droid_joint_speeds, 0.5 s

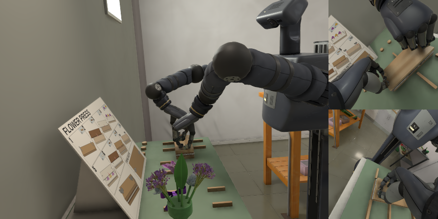R joints 94 22 -100 76 128 -100 -116, 478 -94 63, 0 -1 -100, -98 18 0, 7, tips 15 31 124, 16 63 125, 6 43 74, -10 40 66, -21 39 59. L joints 112 30 -118 126 56 -64 96, 470 61 63, -1 0 -100, -98 17 1, 7, tips 15 -31 124, 16 -63 126, 6 -44 74, -10 -40 66, -21 -39 59. Torso joints 640. Base. Camera 486 1042 423, 5 -98 -21, -100 -3 -8

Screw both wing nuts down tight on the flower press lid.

[0.02, 0.44, 0.00, 0.43, 0.07, 0.83, 1.11, 0.93, 0.001, 0.000, 0.002, 0.000, 0.000, 0.000, 0.000, 0.000, 0.000, 0.000, 0.000, 0.000, 0.000, 0.000, 0.000, 0.20, 0.19, -0.31, -0.21, 0.74, 1.13, -1.97, 0.93, 0.000, 0.000, 0.000, -0.001, 0.002, -0.002, 0.000, 0.000, 0.000, 0.000, 0.000, 0.000, 0.000, 0.000, 0.000, -0.004, 0.000, 0.000, 0.000]
